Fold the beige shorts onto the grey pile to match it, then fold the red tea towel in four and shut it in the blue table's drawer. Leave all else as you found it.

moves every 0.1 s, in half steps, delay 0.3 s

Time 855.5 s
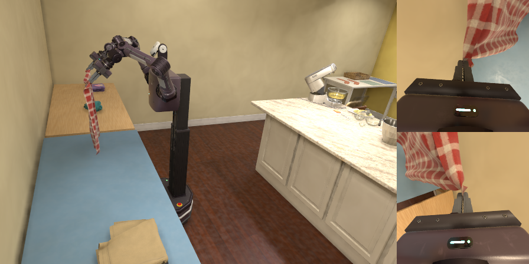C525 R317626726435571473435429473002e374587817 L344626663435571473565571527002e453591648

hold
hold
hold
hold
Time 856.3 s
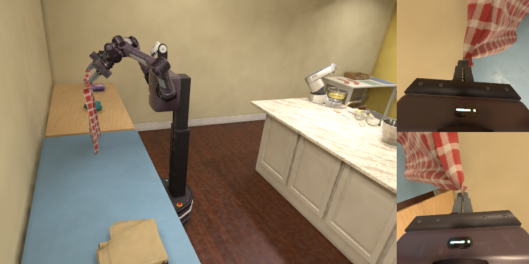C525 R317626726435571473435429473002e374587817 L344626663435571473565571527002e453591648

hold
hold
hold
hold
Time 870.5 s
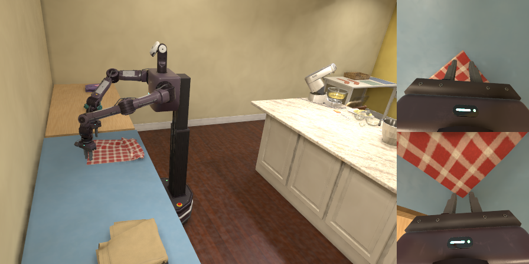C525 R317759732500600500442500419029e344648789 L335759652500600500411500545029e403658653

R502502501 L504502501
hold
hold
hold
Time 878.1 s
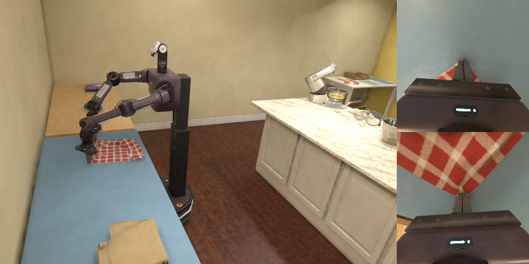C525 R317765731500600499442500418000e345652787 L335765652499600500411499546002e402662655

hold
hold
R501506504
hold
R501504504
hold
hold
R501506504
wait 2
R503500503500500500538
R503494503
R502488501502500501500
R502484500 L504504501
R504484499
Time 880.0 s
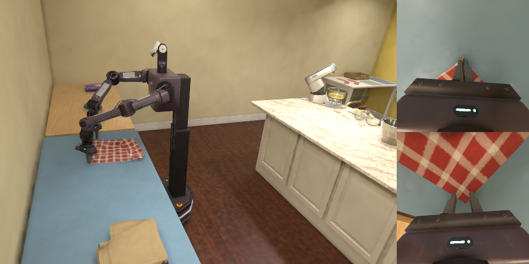C525 R318763731500600501442500418038e344650787 L335765652499600500411500546002e402662655

R500504498500496500500
R499510496500494500500
R499514496500492500500
R497514497498494500500
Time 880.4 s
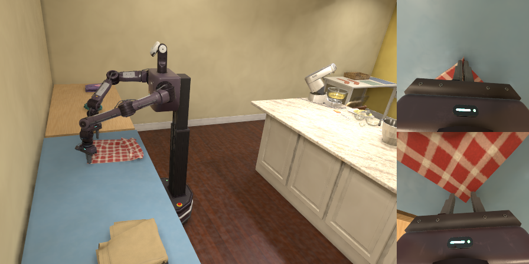C525 R318762731500600500442500418038e344650788 L335765652499600500411500546002e402662655

R500508498498496500500
R500500500500498500500
hold
hold
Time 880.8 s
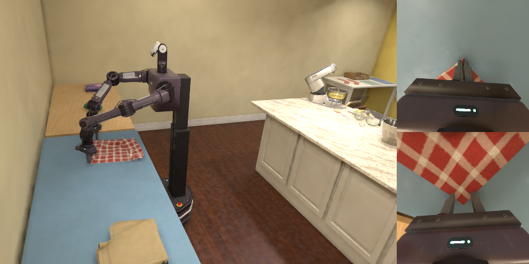C525 R317765730500600500446500416038e345652786 L335765652499600500411500546002e402662655

R502500501
R502502501
R502504501
R500506502
R500506502
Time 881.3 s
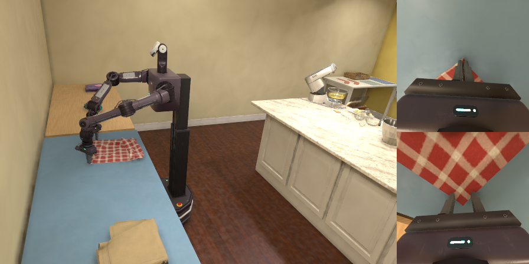C525 R317765730500600500447500415038e345652785 L335765652499600500411500546002e402662655

R502508501
R502506501
hold
hold
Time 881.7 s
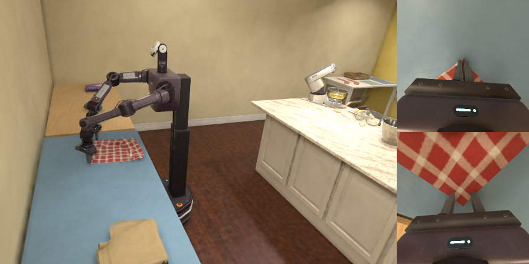C525 R317765730500600500447500415038e345653785 L335765652499600500411499546002e402662655

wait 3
R500504502500500500490
R502504501500500500490
R502504501500500500490
hold
R503504503500500500490
R503504503500500500490
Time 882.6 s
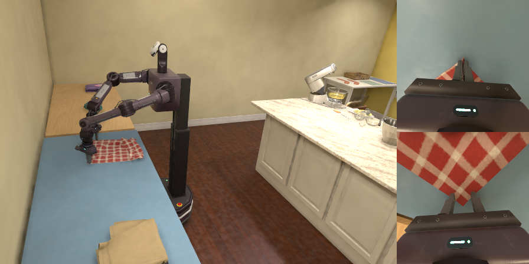C525 R317765730500600500447500415034e345653785 L335765652499600500411499546002e402662655

R503504503500500500490
R503504503500500500490
R500506502500500500491
R500504502500500500495
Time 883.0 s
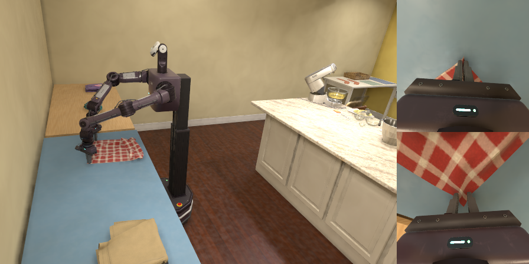C525 R317765730500600500447500415019e345653785 L335765652499600500411499546002e402662655

R503504503500500500495
hold
R501506506
hold
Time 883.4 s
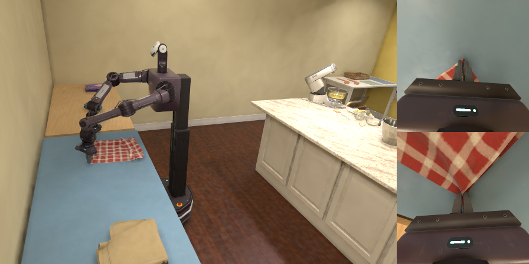C525 R317765729500600499447499415003e345653785 L335765652499600500411499546002e402662655

R501504506502500500500
L504504499500500498500
R501506506
hold
hold
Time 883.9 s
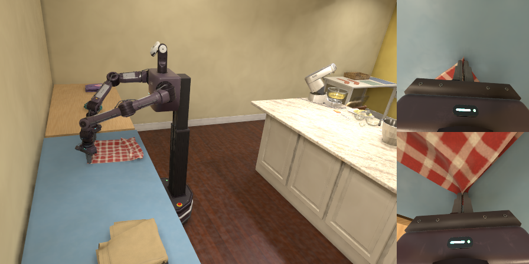C525 R317765729500600500447500415003e345653785 L335765652499600500411499546002e402662655

hold
hold
R501504506
hold
R501506506
hold
hold
R501504506
hold
R501506506
hold
hold
hold
R501504506
hold
hold
R501506506
hold
hold
R501504506
hold
R501506506
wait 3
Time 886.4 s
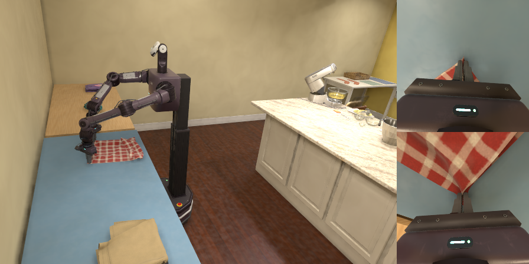C525 R317765729500600500447500415003e345653785 L335765652500600500411500546002e401662656

R501504506
hold
R501506506
hold
hold
R501504506
hold
R501506506
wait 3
R501504506
hold
hold
R501506506
hold
hold
R501494506 L506494500
R501482506500500502500 L506480500499500502500
R501466504499498504500 L506466499
R503456503 L511456501497498503500
R503454503500498502500 L511452501497498503500
R500454502501498504500 L509452502499498502500
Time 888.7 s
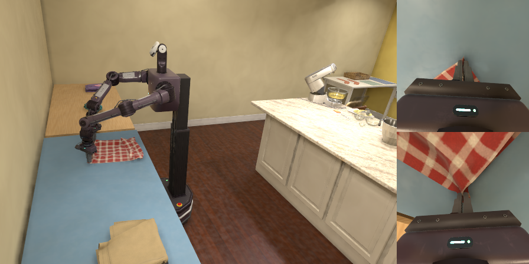C525 R317763730499600499447499415002e345652786 L335763653499600500411499546002e403661653

R500454502499498504500 L506454500499498502500
R500458502 L506458500497498503500
R500468502 L505466503
R500478502500498502500 L505476503
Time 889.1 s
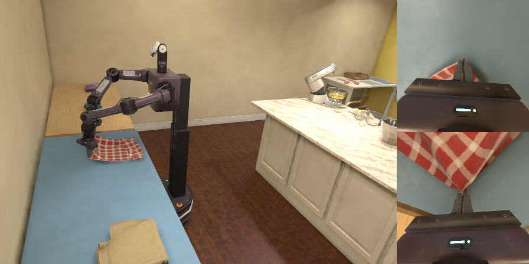C525 R317753729497600499449497414002e344645789 L336753653496600499411497545002e407655648

R502488501 L504488501
R502496501500500500500
hold
hold
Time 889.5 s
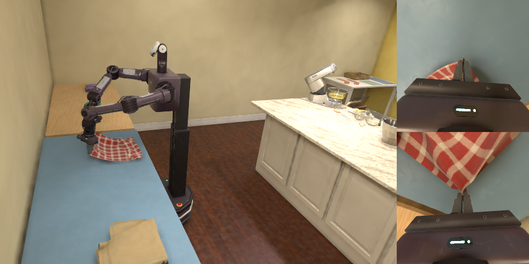C525 R317747729495600498450496414002e344641792 L337747653495600498410497544002e409651645

L502498501
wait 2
R500484502499500502500 L502484501499500502500
R498464500498498507500 L502464501498500507500
R496444499499496511500e503464505 L504444501496498509500
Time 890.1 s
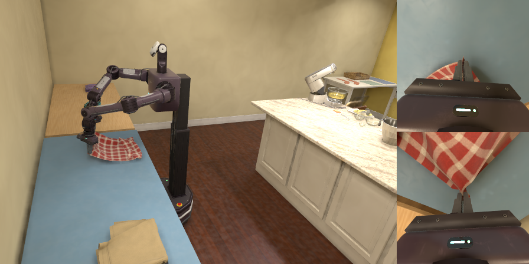C525 R317747729496600498450496414002e344641792 L337747653495600498410497544002e409651645

R496430499497496511500 L506430500497498511500
R493424498497496511500 L506422499497500511500
R493424498497496513500 L504422499495500512500
R493424498497496513500 L504424499495498512500
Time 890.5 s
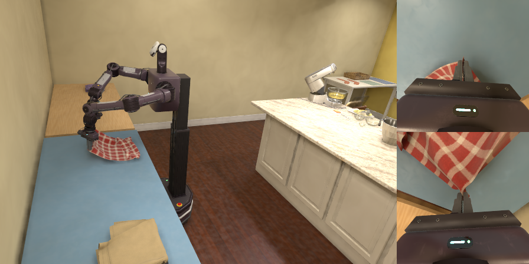C525 R316738729490599497452492413002e344636794 L337738653490599496410493544002e412648641

R493422498497496513500 L504424501497498511500e524464488
R491422498497496513500 L504422501495498514500e521454493
R493422498497496511500e513460511 L504422501495498514500e521454495
R494422500495496512500e513462511 L504422499497500511500e520454497
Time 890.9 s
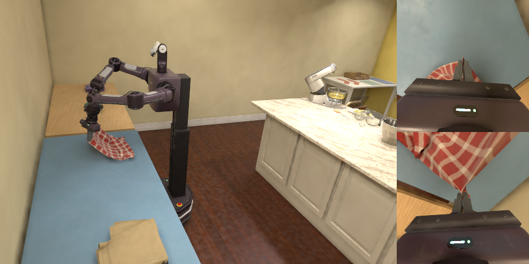C525 R314720728480598493455485412002e345627799 L338720653481598493411486543002e419641636

R493424498495496514500e513466511 L502422500497500511500e519448503
R489424497497496513500 L500424498495498512500e518442508
R484424496497496513500 L495424497495498512500e517442512
R482424494495496514500 L490424494495498514500e515454511
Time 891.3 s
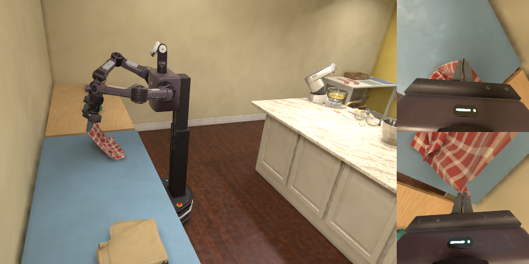C525 R312703727471595489460478411002e348617803 L338703652471595490413478543002e426630634

R480424493494498516500 L484424494494498516500
R475424490494500518500 L479426491492498518500
R471428491494500518500 L475428490492500518500
R470428489494498516500 L472426488492500517500
